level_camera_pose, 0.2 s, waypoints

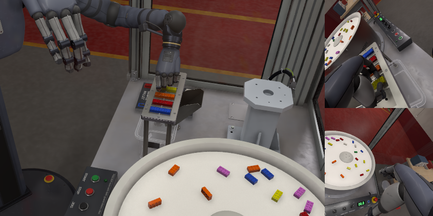R -153 341 587, 0 100 0, 68 0 -73, 96, tips 15 -12 123, 21 106 124, 4 106 125, -13 107 122, -28 104 102. L 40 744 1042, 1 100 3, 18 -3 98, 4, tips 18 -33 107, 19 -59 109, 6 -45 62, -10 -43 56, -22 -41 51. Base. Camera 1721, 4 62 78, 100 -6 0
R462585397500600500568500427096t500500500i500500500m500500500r500500500l500500500 L510686511501600503518497598004t500500500i500500500m500500500r500500500l500500500 B500500500

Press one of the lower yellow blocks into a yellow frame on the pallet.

L510686511501600503518497598009t500504501i499496500m500501501l501501501
